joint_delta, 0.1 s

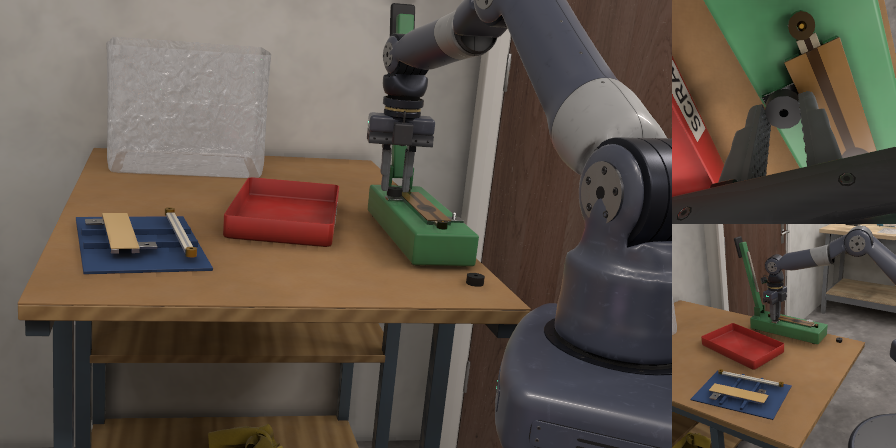R joints 50 62 43 0 75 -162, 457 -482 86, -1 0 -100, -93 -37 1, 25. Torso joints 471. Base. Camera 93 932 402, 30 -92 -26, -94 -33 8

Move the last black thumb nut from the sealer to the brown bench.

R500498500500502452475 B500500500
